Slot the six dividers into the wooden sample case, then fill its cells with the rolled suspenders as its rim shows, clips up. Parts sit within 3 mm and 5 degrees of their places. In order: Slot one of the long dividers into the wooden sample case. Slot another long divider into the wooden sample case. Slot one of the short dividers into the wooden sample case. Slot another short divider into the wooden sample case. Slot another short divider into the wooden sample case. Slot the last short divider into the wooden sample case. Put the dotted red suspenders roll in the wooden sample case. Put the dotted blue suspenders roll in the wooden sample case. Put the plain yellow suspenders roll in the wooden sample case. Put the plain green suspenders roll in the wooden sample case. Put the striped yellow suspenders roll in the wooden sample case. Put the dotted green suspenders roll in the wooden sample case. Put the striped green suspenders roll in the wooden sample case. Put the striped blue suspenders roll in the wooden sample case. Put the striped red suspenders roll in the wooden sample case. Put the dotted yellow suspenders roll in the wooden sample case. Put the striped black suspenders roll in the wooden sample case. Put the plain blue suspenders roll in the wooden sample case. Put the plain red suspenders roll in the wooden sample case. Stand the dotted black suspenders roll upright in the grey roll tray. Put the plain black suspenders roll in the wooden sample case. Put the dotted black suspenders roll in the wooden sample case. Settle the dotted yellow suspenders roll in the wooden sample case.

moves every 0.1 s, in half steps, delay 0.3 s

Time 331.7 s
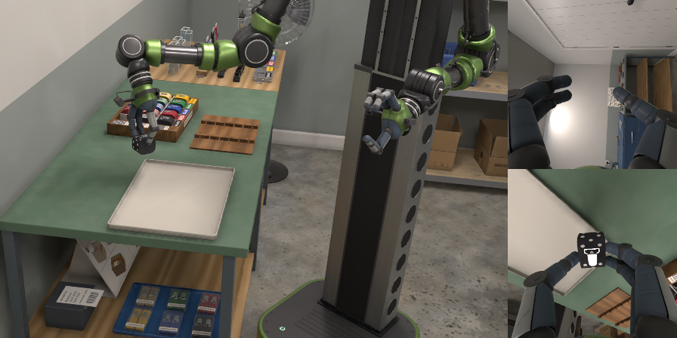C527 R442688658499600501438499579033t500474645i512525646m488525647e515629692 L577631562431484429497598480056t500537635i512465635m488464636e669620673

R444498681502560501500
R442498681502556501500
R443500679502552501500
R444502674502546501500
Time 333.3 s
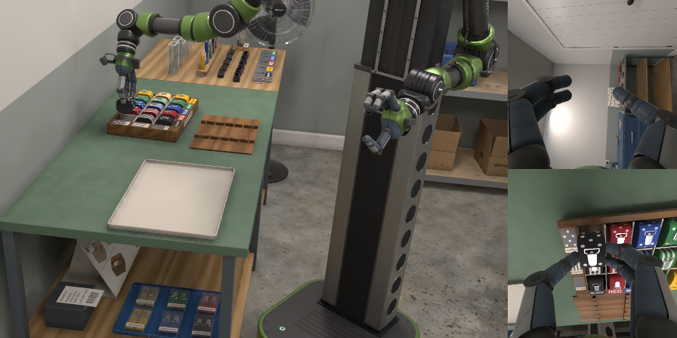C527 R416690736500600501514499599033t500474645i512525646m488525647e498617723 L577631562431484429497598480056t500537635i512465635m488464636e669621673

R502556499
R502544499
R502530499500500500500
R502514499
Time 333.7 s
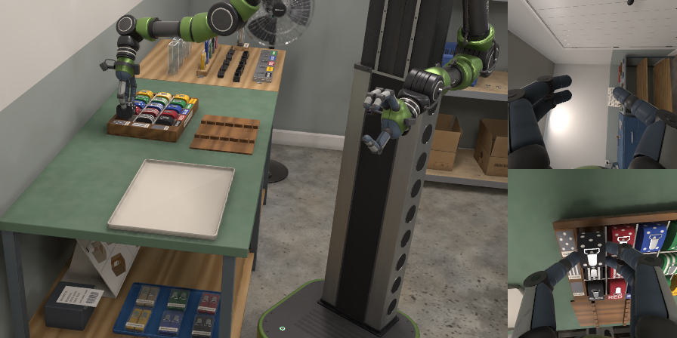C527 R416696736500600502512498599033t500474645i512525646m488525647e496616723 L577631562431484429497598480056t500537635i512465635m488464636e669621673

hold
hold
hold
hold
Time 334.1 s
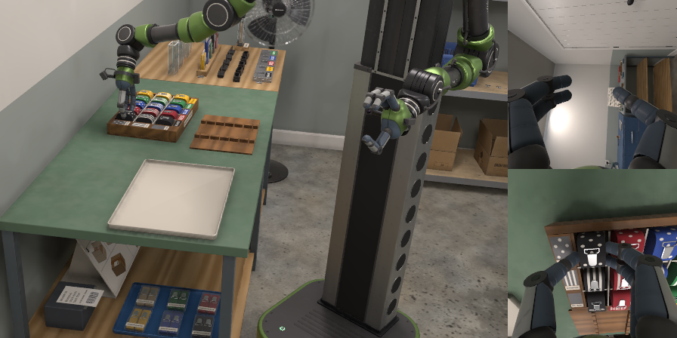C527 R416703736500600502512498599033t500474645i512525646m488525647e493613724 L577631562431484429497598480056t500537635i512465635m488464636e669621673

hold
hold
R502498501
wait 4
Rt500505499i500496499m500495499
Rt500501500i500499500m500499500
Rt500498500i500502500m500502500
Rt500498500i500502500m500502500
hold
Ri500501500
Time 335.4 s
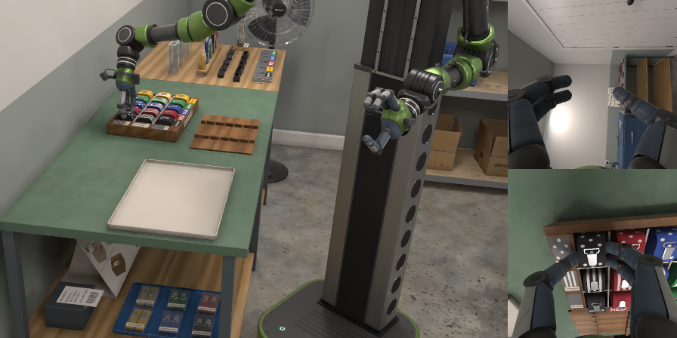C527 R416703736500600502512498599034t500474645i512526647m488525647e492613724 L577631562431484429497598480056t500537635i512465635m488464636e669621673

R504494501
R504488501
R504478501
R504468499
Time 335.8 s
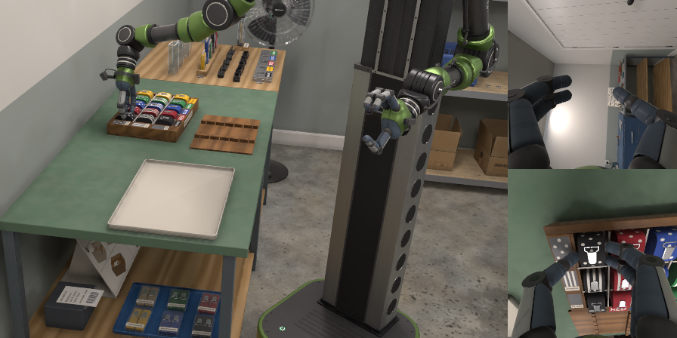C527 R416703736500600502512498599038t500472645i512527647m488527647e492613724 L577631562431484429497598480056t500537635i512465635m488464636e669621673

R504460499m500501500
R502458499
R502466499
hold
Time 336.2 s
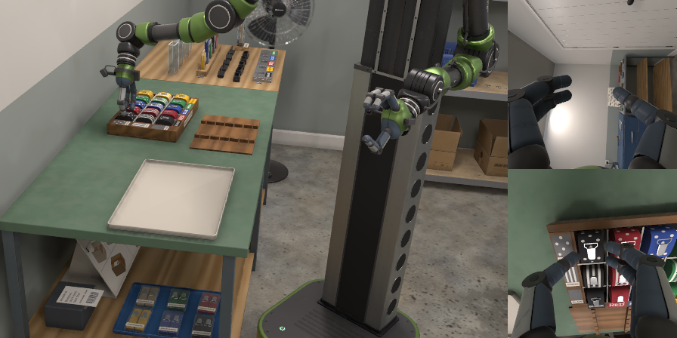C527 R416700736500600502512498599038t500472645i512528647m488527647e494614724 L577631562431484429497598480056t500537635i512465635m488464636e669621673

Rt500499500
hold
hold
R500452506t500492500i500508500m500508499
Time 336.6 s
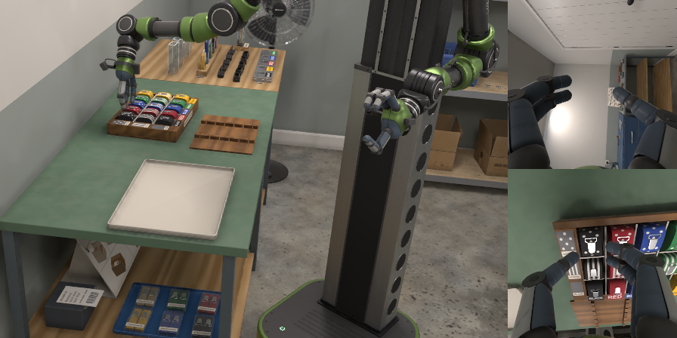C527 R416695736500600502512498599039t500472645i512528647m488527647e496616723 L577631562431484429497598480056t500537635i512465635m488464636e669621673

R498406513498500501500t500484500i500517500m500517499
R497368526496500501500t500477500i500524500m500524500
R501366533t500477500i500524500m500524500
R507400531
R510444526498500499500
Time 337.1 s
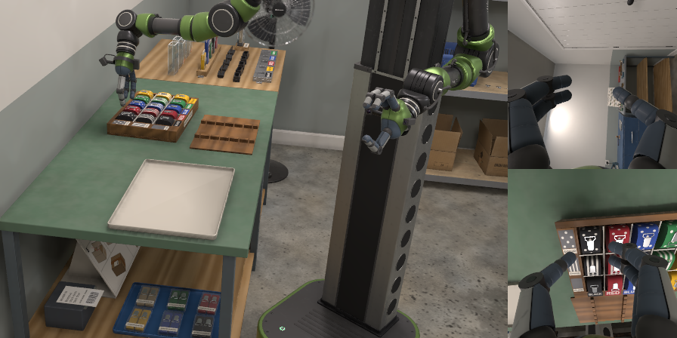C527 R416689737500600502512498599053t500464646i512534647m488534647e497617723 L577631562431484429497598480056t500537635i512465635m488464636e669621673

R506478515
R504492507
hold
hold
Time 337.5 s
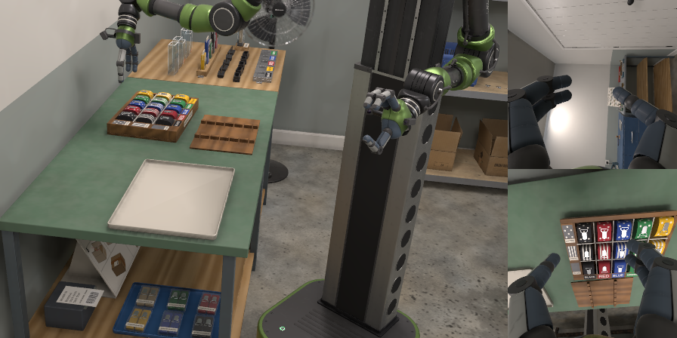C527 R416671742500600500512500599098t500442646i512557647m488557647e498617725 L577631562431484429497598480056t500537635i512465635m488464636e669621673

hold
R506494507507494517500t500508500i500492500m500492500
R508490514512484534500t500512500i500489500m500488500
R513488525523466552500t500512500i500489500m500488500
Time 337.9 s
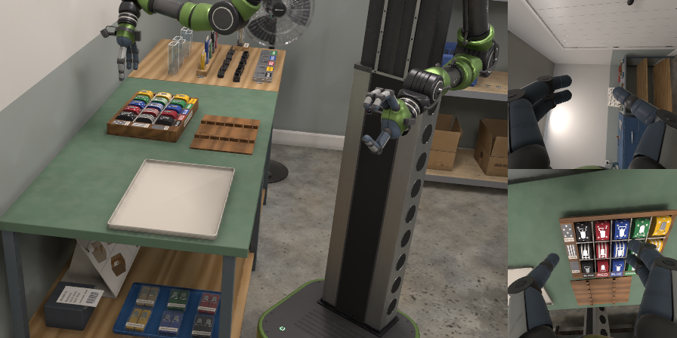C527 R416670743500600500512500599100t500441646i512558647m488558647e497616726 L577631562431484429497598480056t500537635i512465635m488464636e669621673

R516486535533450557500t500512500i500489500m500488500
R517486543542434552500t500512500i500488500m500488500
R514490550551422540500t500512500i500488500m500488500
R512494551559416525500t500511500i500488500m500488500
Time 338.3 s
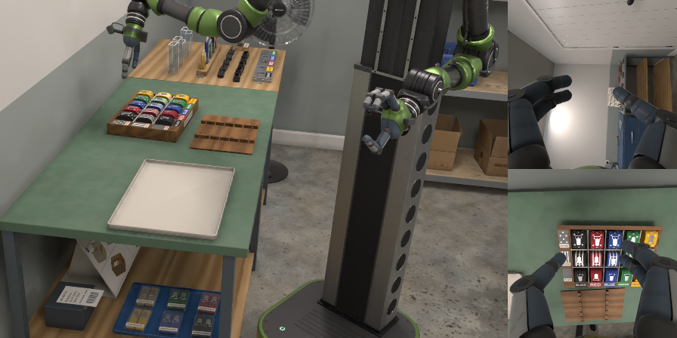C527 R417669746480598507501493600077t500453646i512547647m488546647e504621724 L577631562431484429497598480056t500537635i512465635m488464636e669621673

R510496549565414515500t500503500i500498500m500498500
R509498545565414502500t500506499i500495499m500495499
R511498545566414491500t500502500i500499500m500499500
R510498543565414481500t500505499i500496499m500496499
